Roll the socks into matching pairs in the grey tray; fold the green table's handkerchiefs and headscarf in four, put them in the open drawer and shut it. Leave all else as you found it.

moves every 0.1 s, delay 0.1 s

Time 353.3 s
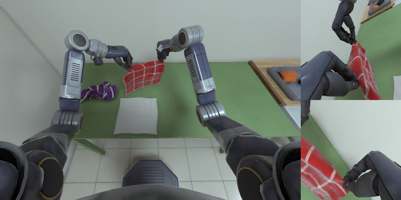C555 R514601387492598515452482586000t516540625i522551626m508550626r487547622l472549609e557605307 L471601370523596514417526450000t514460625i521447626m504447626r487453622l472451610e418606298 E500556

B475469502
B483479501
B492490500
hold
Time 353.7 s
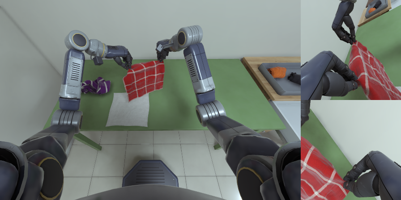C555 R513601387491598515452482586000t516540625i522551626m508550626r487547622l472549609e558604306 L470601371522597513417526450000t514460625i521447626m504447626r487453622l472451610e419606297 E500556

hold
hold
hold
hold
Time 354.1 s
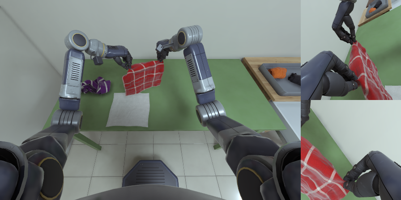C555 R514602386492599515452483586000t516540625i522551626m508550626r487547622l472549609e561604304 L471602370523596513417527450000t514460625i521447626m504447626r487453622l472451610e422606294 E500556

hold
hold
hold
hold
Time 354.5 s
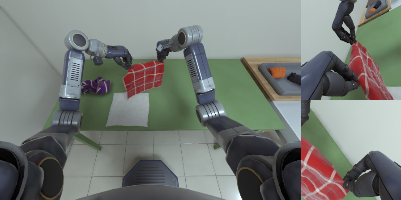C555 R514601387492598515452483586000t516540625i522551626m508550626r487547622l472549609e560604305 L471601370523596513417526450000t514460625i521447626m504447626r487453622l472451610e421606295 E500556

R500499499 L500499499
R501499498
hold
hold
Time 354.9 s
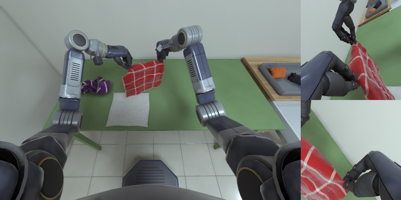C555 R513601386492599515452483586000t516540625i522551626m508550626r487547622l472549609e560605305 L471601370523596513417526450000t514460625i521447626m504447626r487453622l472451610e421606295 E500556

L501500498
R502499498500497500500 L503500493501498500500
R504499497500494500500 L506500486501495499500
R506498497501493501500 L510499482501493499500
